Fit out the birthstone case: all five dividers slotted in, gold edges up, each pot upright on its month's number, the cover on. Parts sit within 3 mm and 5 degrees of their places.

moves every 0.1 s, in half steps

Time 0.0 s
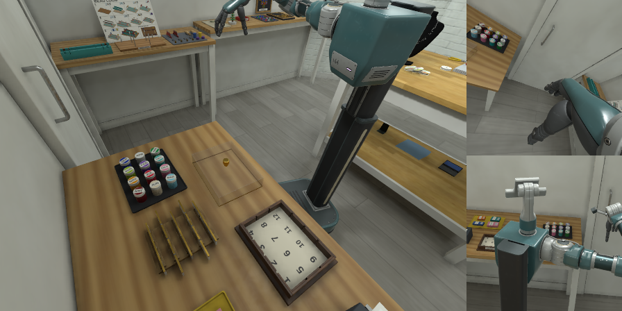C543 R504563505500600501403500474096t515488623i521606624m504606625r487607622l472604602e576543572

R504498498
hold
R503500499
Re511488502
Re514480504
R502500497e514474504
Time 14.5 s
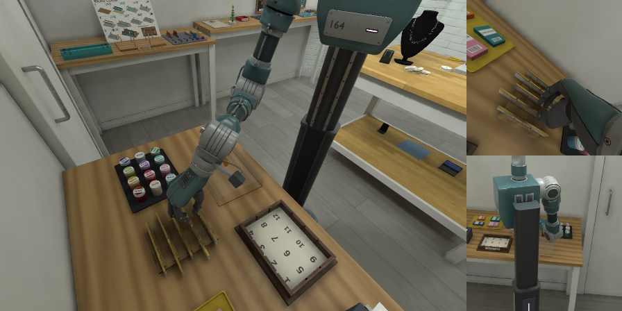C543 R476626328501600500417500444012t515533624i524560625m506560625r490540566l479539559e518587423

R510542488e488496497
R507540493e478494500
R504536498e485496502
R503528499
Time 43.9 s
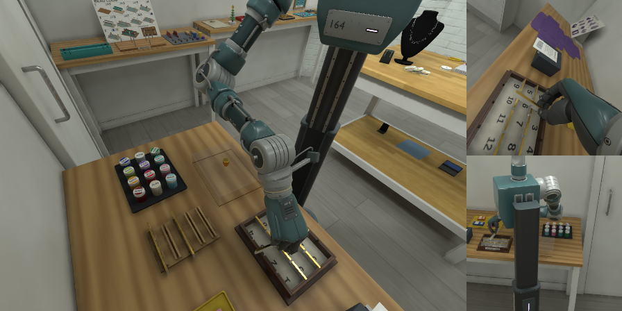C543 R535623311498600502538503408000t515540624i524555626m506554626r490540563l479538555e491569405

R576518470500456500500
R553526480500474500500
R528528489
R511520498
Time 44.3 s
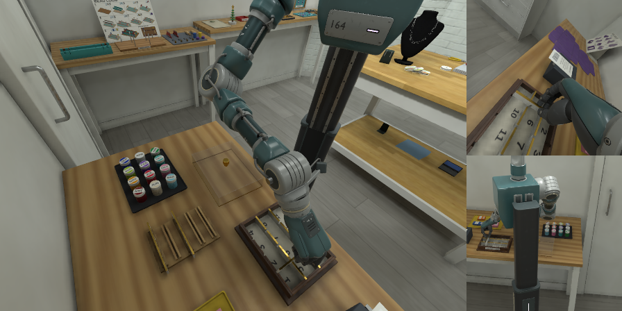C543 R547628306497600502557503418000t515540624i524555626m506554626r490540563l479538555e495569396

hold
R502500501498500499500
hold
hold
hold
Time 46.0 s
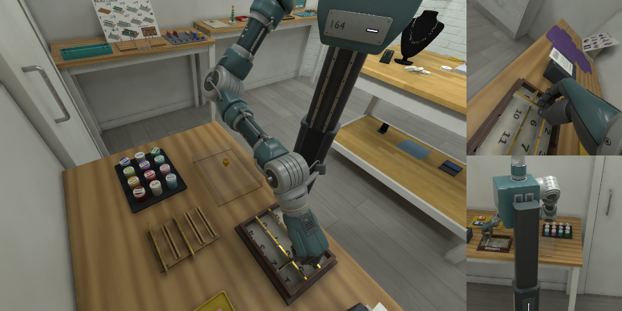C543 R547631307498600499554500416000t515540624i524554626m506554626r490540563l479538555e497572399

R503504499503496495500
R503502499502496497500
R504502498503496499500
R504502498501496498500
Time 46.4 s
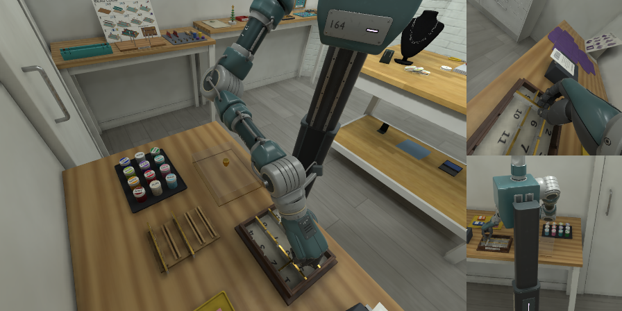C543 R547631306500600501557501418000t515540624i524554626m506554626r490540563l479538555e496571397

R502502501498500496500
R500502504493502496500
R498504503492502495500
R498504503493502496500
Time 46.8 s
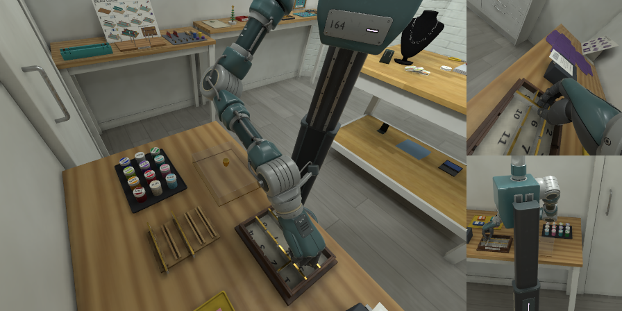C543 R546632307504600497556495417000t515540624i524555626m506554626r490540563l479538555e496571400

hold
hold
hold
R503502502498500499500
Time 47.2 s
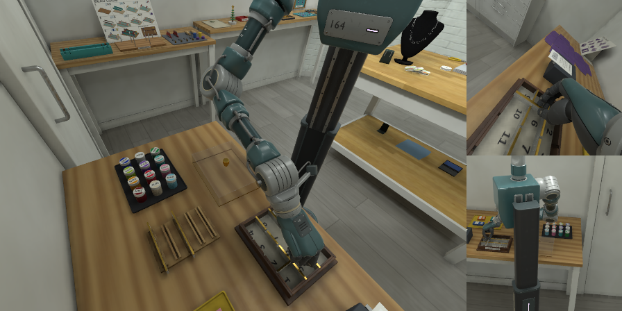C543 R546632307505600496556494417000t515540624i524554626m506554626r490540563l479538555e496572401

R502506504495500497500
R502510504
R502510501
R503508499
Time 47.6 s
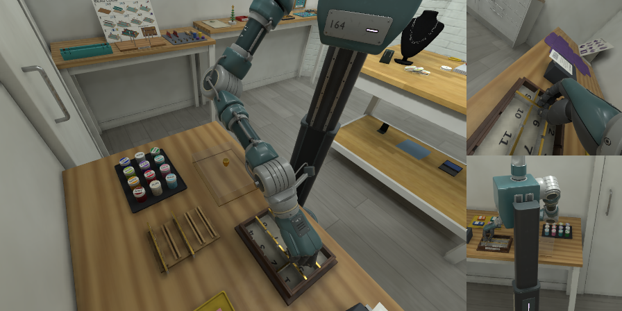C543 R546634307506600493556491417000t515540624i524554626m506554626r490540563l479538555e496572402

R503508499
R503508502
R503508502
R502506501
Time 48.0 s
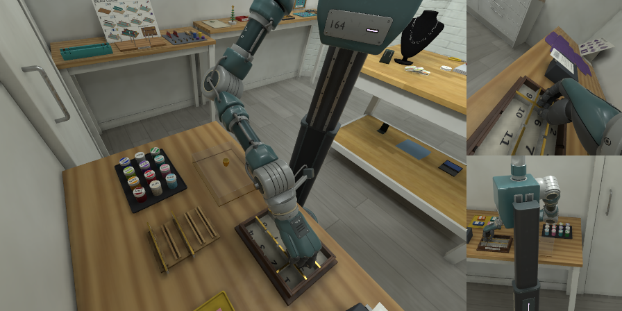C543 R546636307506600493555491417000t515540624i524554626m506554626r490540563l479538555e497573402

hold
R502504501
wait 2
Rt501507498i499497499m500496499
R502502501t499500500i500499500m500499500
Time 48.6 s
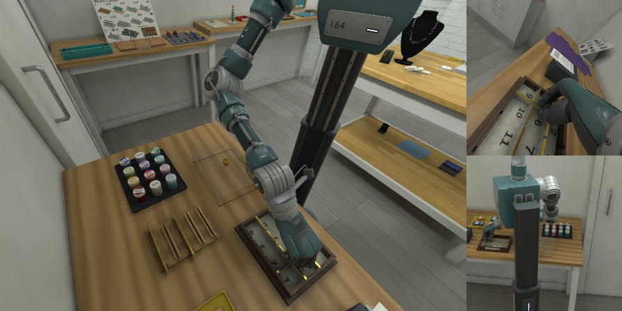C543 R546636307506600493555491417000t515540624i524554626m506554626r490540563l479538555e497573402

Rt500499500i500501500m500501500
Rt500498500i500502500m500502500
Rt500498500i500503500m500503500
Rt500498500i500503500m500503500
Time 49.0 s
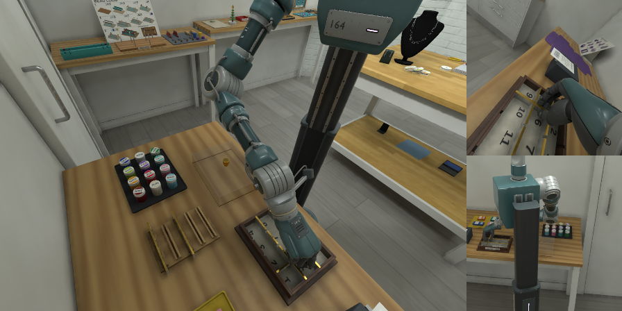C543 R546636307506600494555491417004t515538624i524557626m506556627r490540563l479538555e497573402

R503494499t500496500i500504500m500505499r500500501l500500501
R502486501r500500502l500500503
R496472502m500502499
R485462505r500500502l500501503
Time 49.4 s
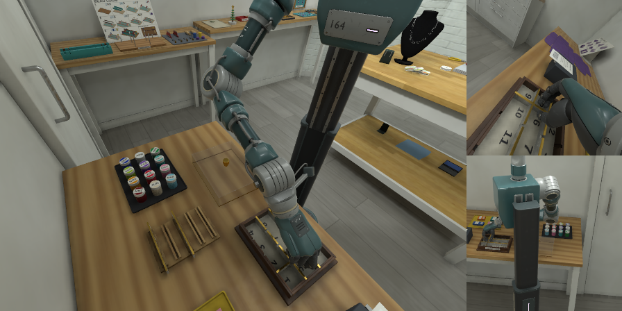C543 R546633307506600493556491417012t515534624i524560626m506561625r490540564l479538557e495572402

R453466510500510500500l500501502
R422476514500522500500r500500501
R406486521502542501500
R406492521503560502500
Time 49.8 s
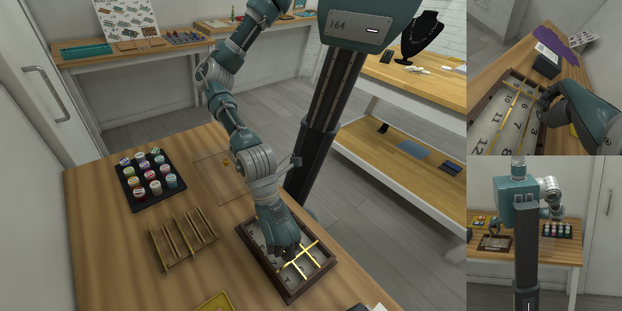C543 R534628309505600493546491412012t515534624i524561626m506561625r490540566l479539559e489570411

R411498521503568502500
R410500518505572503500
R408500517506572502500
R408500517504572500500
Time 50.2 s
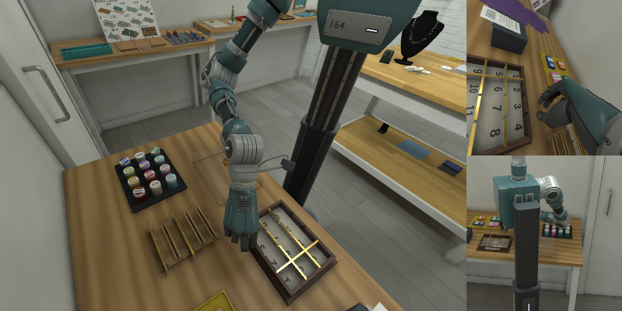C543 R511627314501600495491495401012t515534624i524561626m506561625r490540566l479539559e494575421

R407502519504572500500e524518515
R407502519504572500500e522516502
R407502519504572500500e521514492
R410502518504570500500
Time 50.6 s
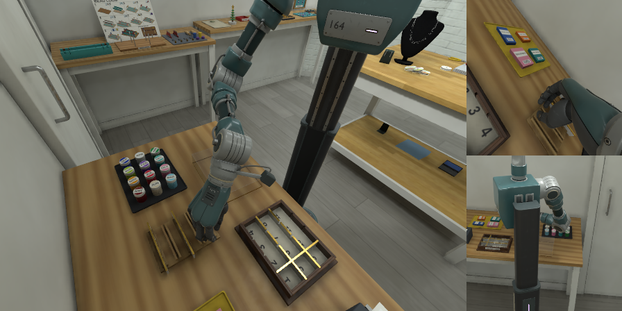C543 R490627318500600497442498418012t515534624i524561626m506561625r490540566l479539559e498579423

R413506518506558499500
R418508516503544499500
R440510512502526501500
R467514507
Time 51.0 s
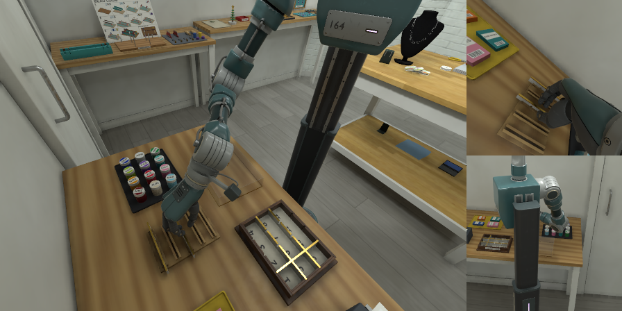C543 R473629322501600499419500442012t515534624i524561626m506561625r490540566l479539559e500579420

R488508504
hold
R503498499
R503500499
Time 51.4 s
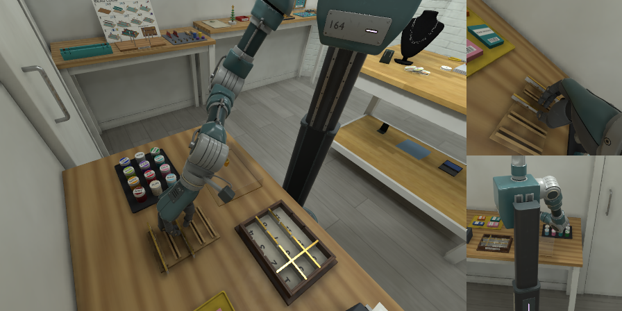C543 R471630322500600499418500442012t515534624i524561626m506561625r490540566l479539559e499579420

R503502499
R503514502
R505524503
R505526503
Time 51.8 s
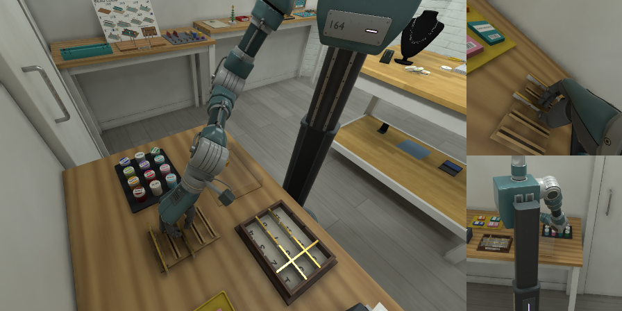C543 R471634322500600500419500442012t515534624i524561626m506561625r490540566l479539559e500579420

R503522502
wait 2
R503498499
hold
Rt500503500i500496500m500497500
